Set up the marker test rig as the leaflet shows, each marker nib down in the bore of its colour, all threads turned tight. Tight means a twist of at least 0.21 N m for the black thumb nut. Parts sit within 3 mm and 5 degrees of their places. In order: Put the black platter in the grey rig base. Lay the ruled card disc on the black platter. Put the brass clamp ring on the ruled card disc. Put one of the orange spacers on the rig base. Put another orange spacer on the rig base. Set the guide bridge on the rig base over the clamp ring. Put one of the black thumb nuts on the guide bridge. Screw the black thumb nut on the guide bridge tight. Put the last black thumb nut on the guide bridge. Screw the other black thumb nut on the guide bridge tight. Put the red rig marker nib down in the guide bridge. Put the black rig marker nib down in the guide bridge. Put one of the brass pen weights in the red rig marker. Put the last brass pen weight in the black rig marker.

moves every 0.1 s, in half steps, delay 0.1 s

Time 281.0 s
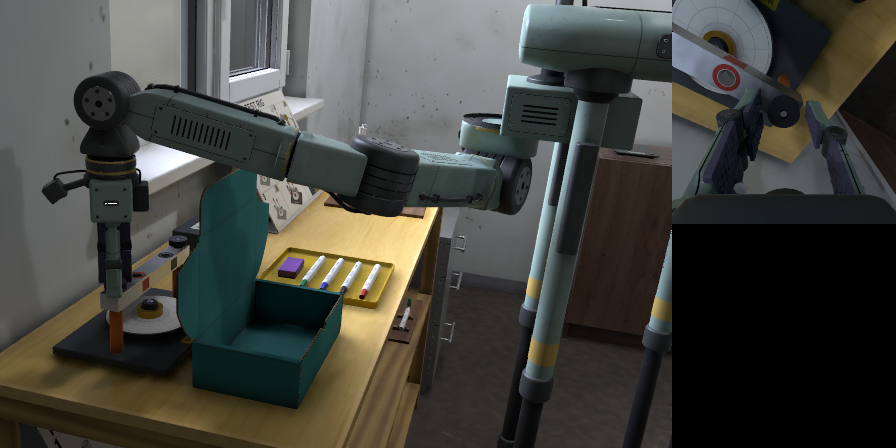C519 R431598467500600500528500404042e519556473

R505466511500498500500e503476503
R511468524
R521472552500494500500
R529474581500492500500
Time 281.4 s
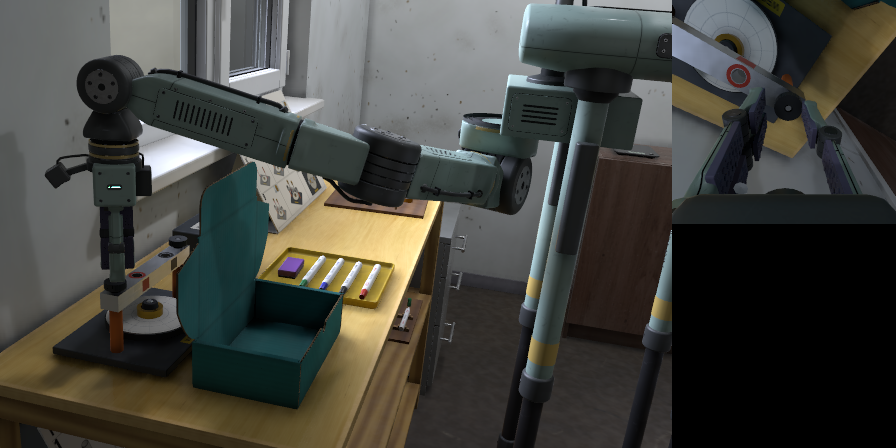C519 R432592470500600500529500404031e519552473

R534476596500492500500e521488488
R538478604500492500500e519478493
R538482606502490499500e518462499
R539484607502490499500e513462502
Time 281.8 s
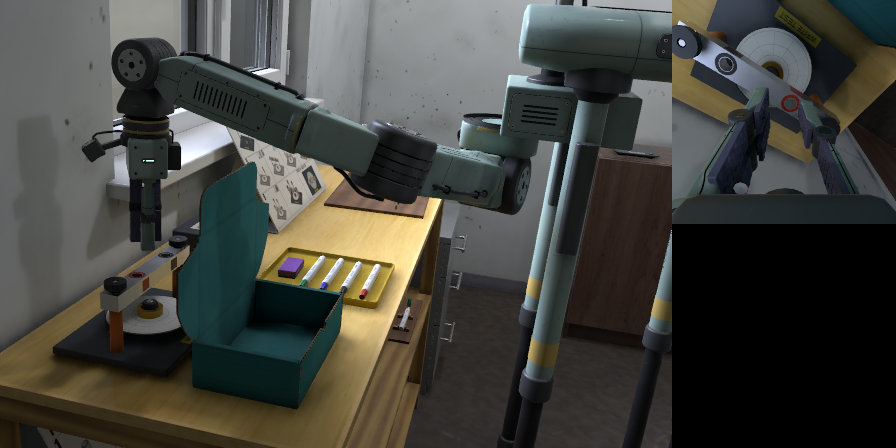C519 R438587488499600499534500406028e524550471

R538484606501490498500e504472507
R538484606501490498500e497480511
R539484607502490499500e492480515
R539482607502490499500e488480518
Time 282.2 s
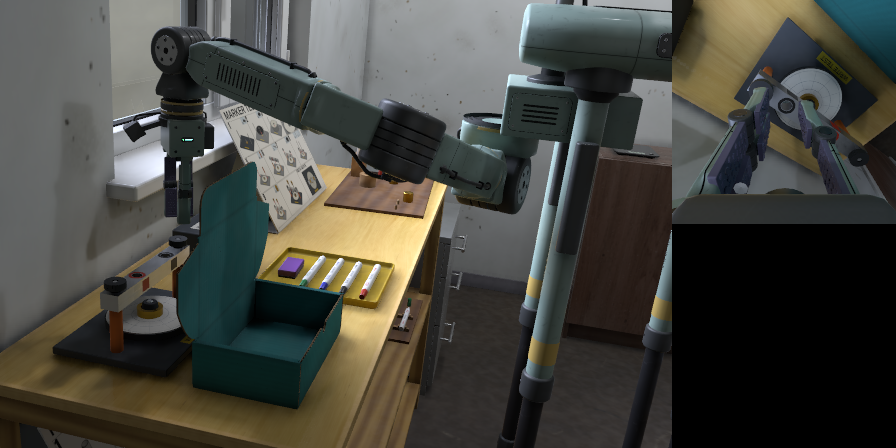C519 R446584510499600499540500409028e525543472

R539482609502490499500e483478521
R539484607502490499500
R539484609502492499500
R539486607501492498500
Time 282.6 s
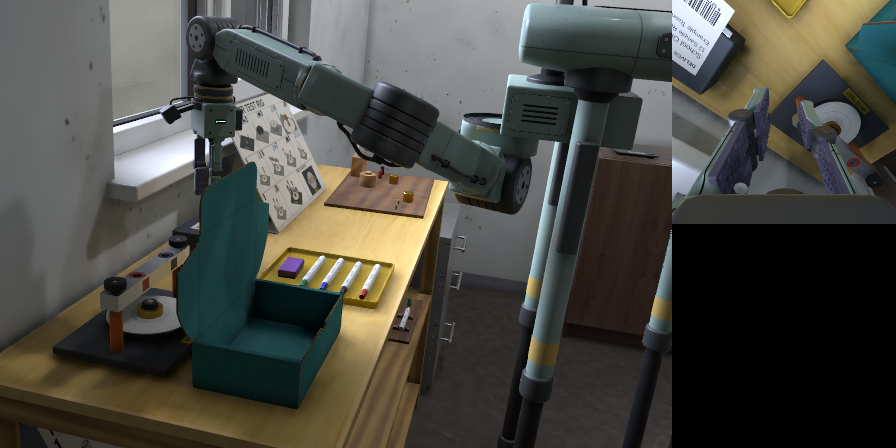C519 R454580532499600499547500412028e522539476

R539486607501490498500
R539486607502490499500e468478547
R538484604500490500500e471472550
R538482606500490500500e468474555
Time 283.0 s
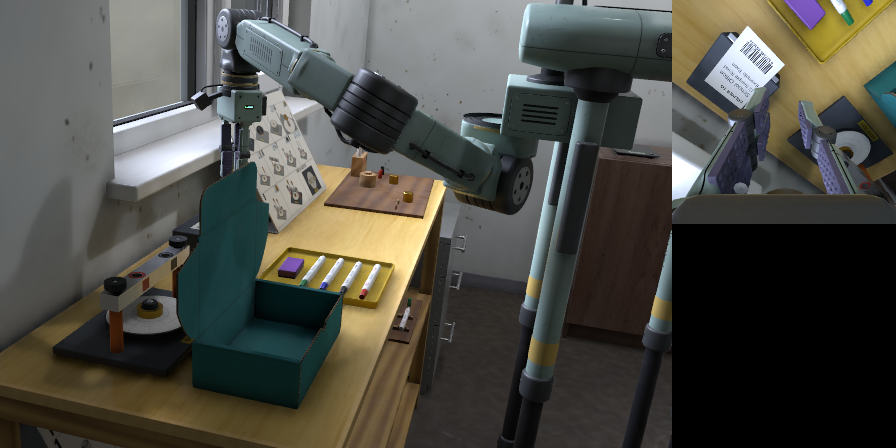C519 R462577554500600500553500415028e516535484

R538484606502492499500e463486558
R539486607502492499500e460490565
R536488606502490499500e451506570
R536490606502490499500
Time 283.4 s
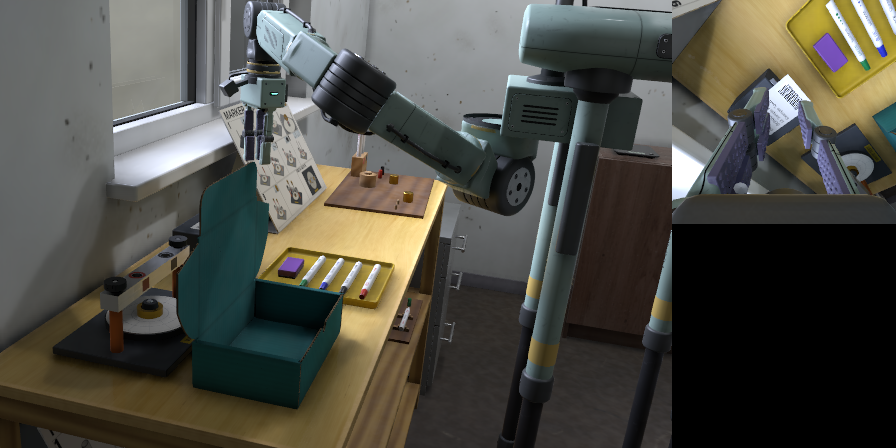C519 R469574576500600499558500419028e508531497

R539496607502490499500
R540500605500490500500e465500583
R541504609500490500500e463512590
R539508607500492500500e470508592
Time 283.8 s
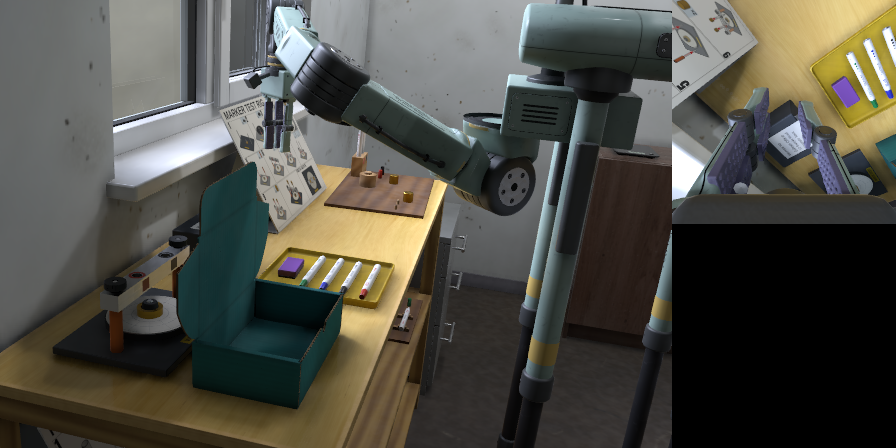C519 R477573598500600500564500423028e499531513

R536510606502492499500e482496590
R539512607502490501500e487496593
R539514607502490501500e482518599
R539514607502490499500e486524604
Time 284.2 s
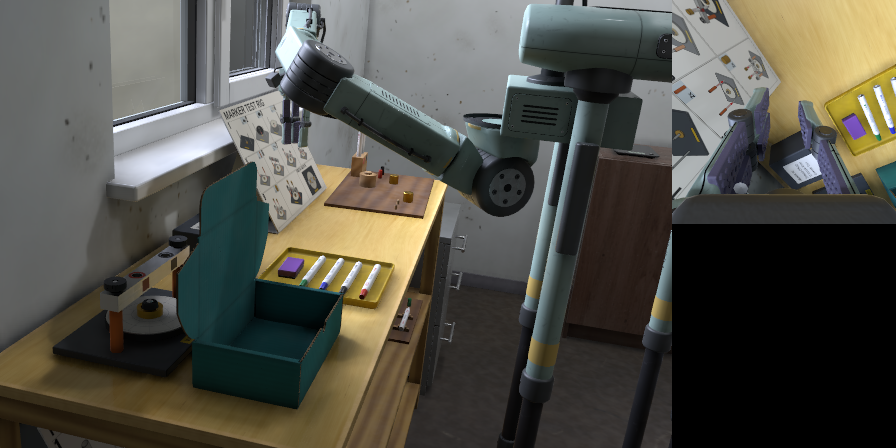C519 R485575620500600499569500427028e495532532

R538514604502490499500e497514601
R541514607500490500500e508504602
R539514607501492502500e515502604
R536514606501492502500e523504602
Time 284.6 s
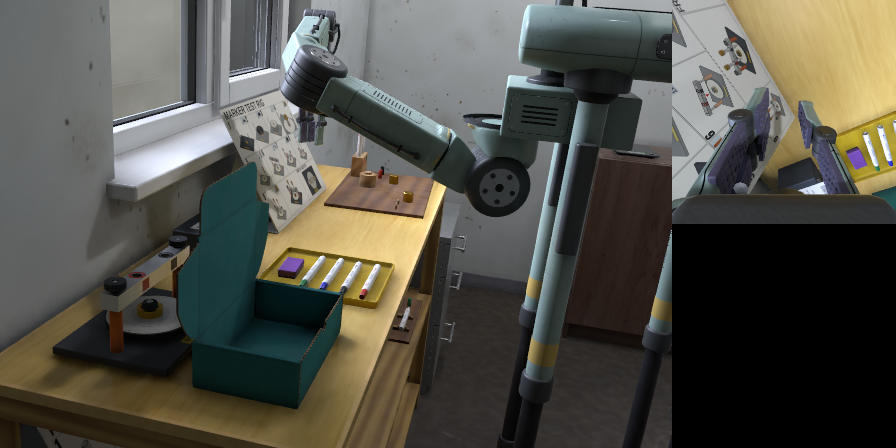C519 R493578642500600499574499433028e493535554

R538514606502490501500e529508600
R537512602502490501500e534510596
R535512594502492499500e536510590
R527510582502494499500e536510577
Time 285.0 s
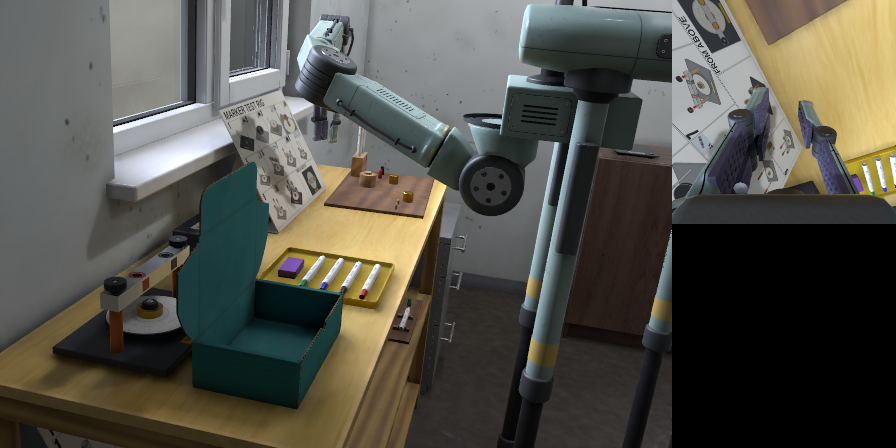C519 R501580664500600499578500438028e499536575

R519508559502494501500
R512504536
R504502515
hold
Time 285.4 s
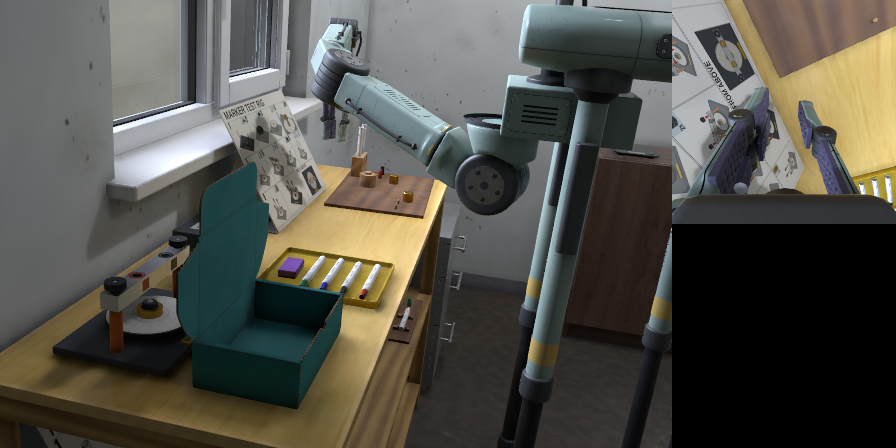C519 R505582677500600499581500441028e505538588

hold
hold
hold
B500497500
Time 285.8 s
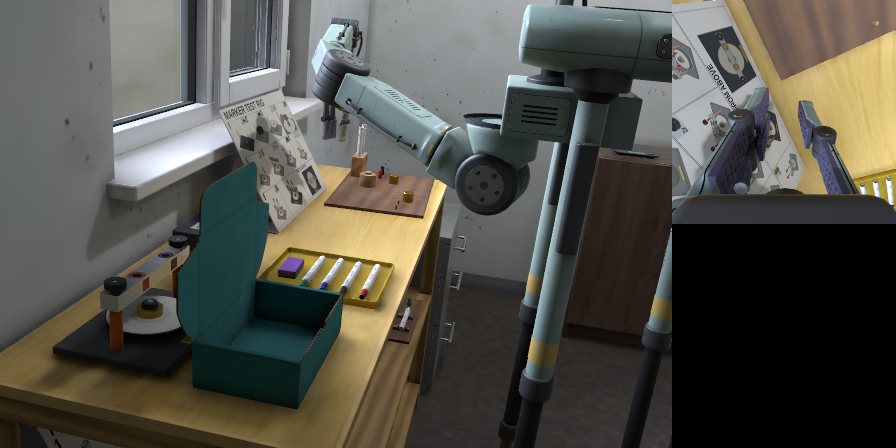C519 R505582677500600500581500441028e505538589

B500493500
B500487500
B500482500
B500477500
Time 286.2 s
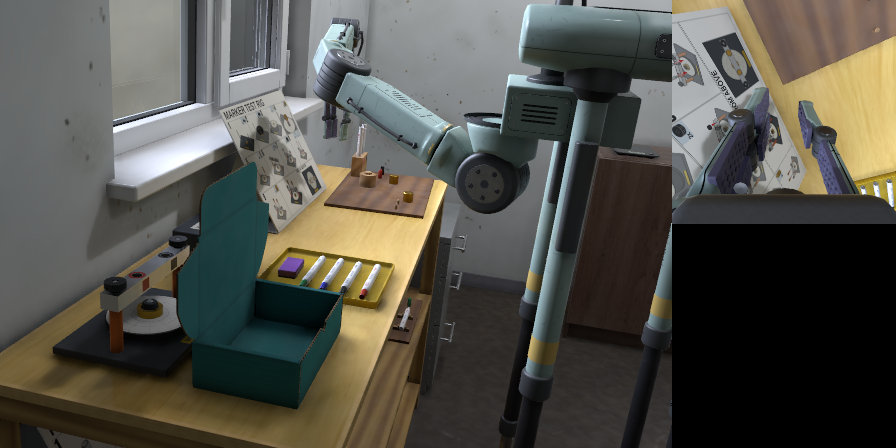C519 R506582680500600500581500441028e506538591

B500472500
B499468500
B499465500
B500462500
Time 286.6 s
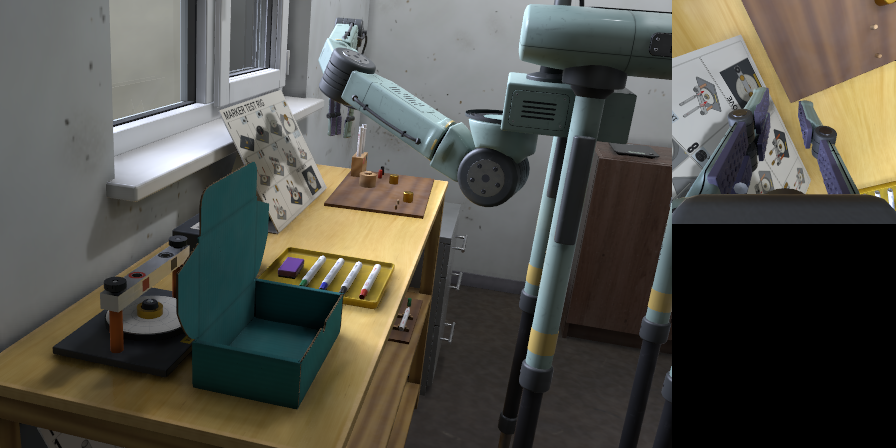C519 R509582692500600500581500441028e509538602

B500459500
B500457500
B499456500
B500455500
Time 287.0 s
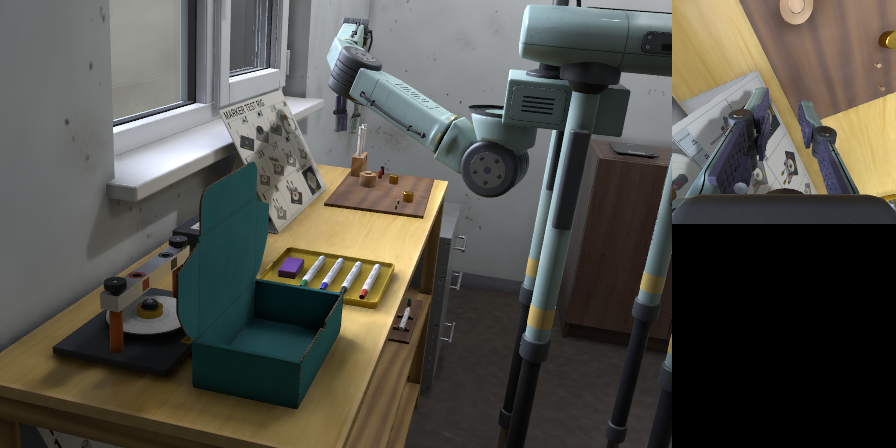C519 R513582706500600500581500441028e513538618

B500454500
B500456499
B499456499
B499459500
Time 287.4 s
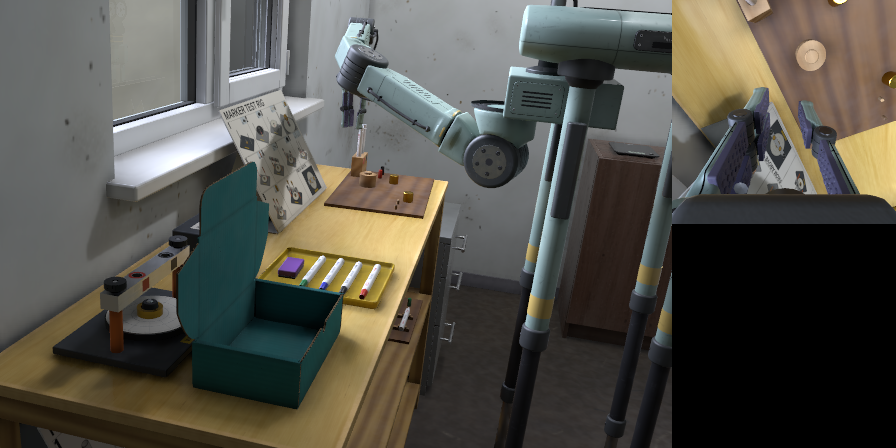C519 R518582727500600500580500441028e517538636

B500462500
B500464500
B500468500
B499472500
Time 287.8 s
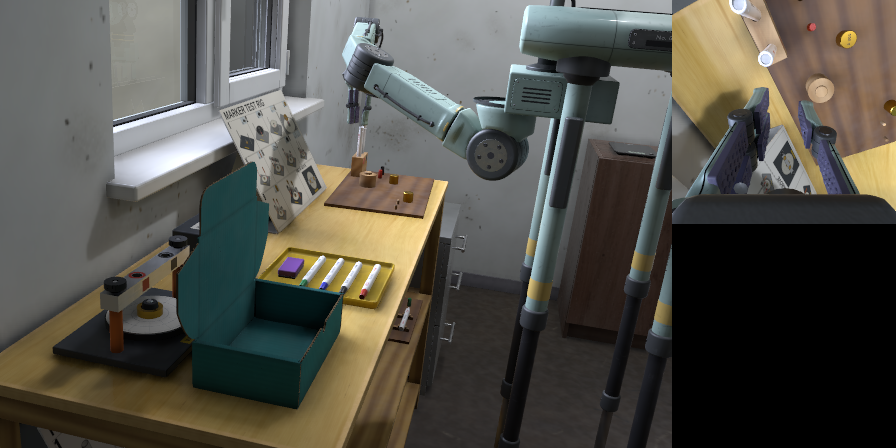C519 R522582742500600500580500441028e522538652

B500477500
B500481500
B500486500
R500500500 B500492500
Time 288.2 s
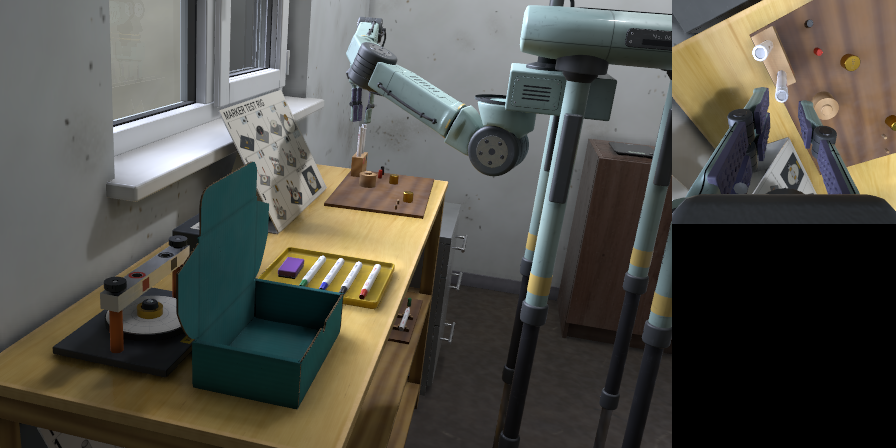C519 R525582751500600500580500441028e524538661

hold
hold
R498516499
R498532499
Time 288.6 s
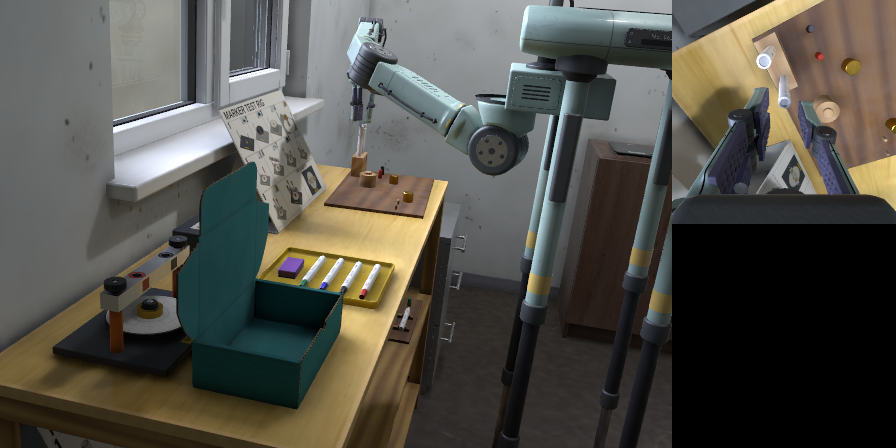C519 R525582752500600500580500441028e525538663

R498546499
R499546498
R499536498
R500522500
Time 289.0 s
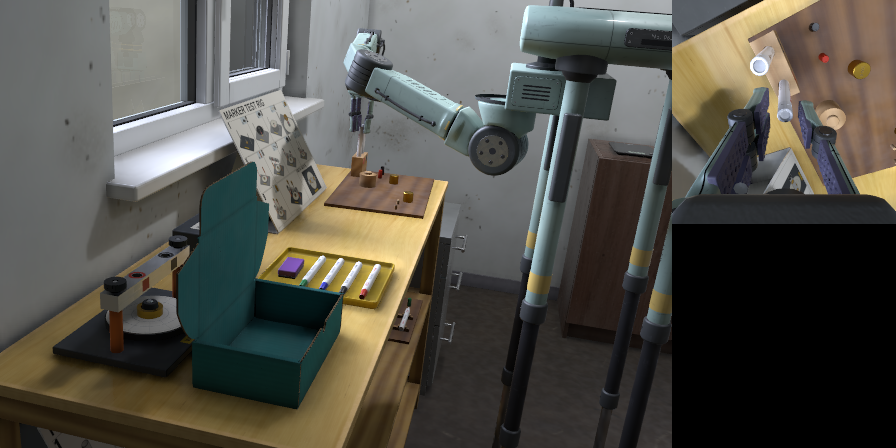C519 R525591752500600500580500441028e522542662

R500508500
hold
hold
R500500500499500498472
hold
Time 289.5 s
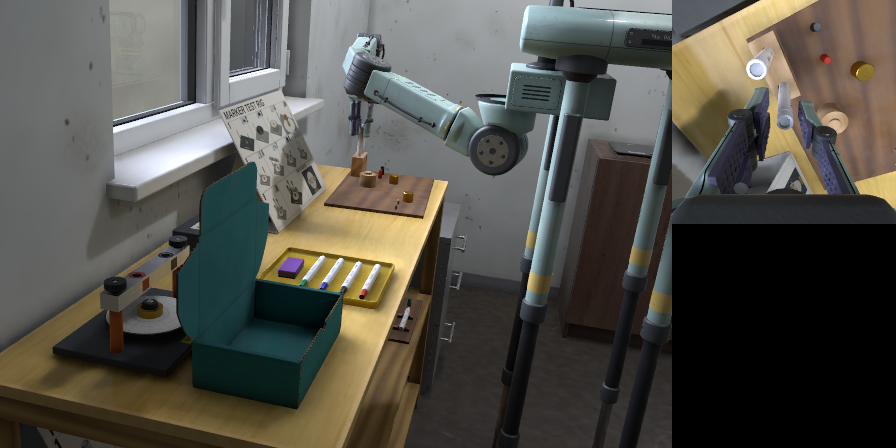C519 R525593752500600500580500441028e522544662

hold
hold
hold
hold
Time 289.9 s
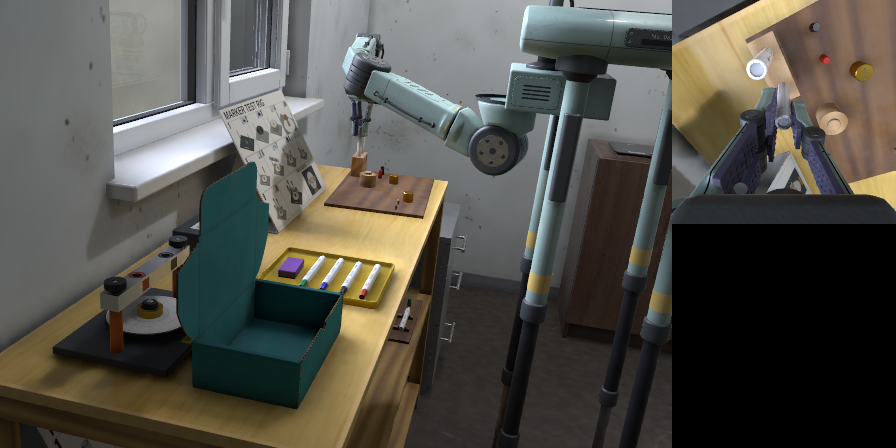C519 R525593752500600500580500441013e522544662

hold
hold
R500486500e506484498
R500468500e510476499
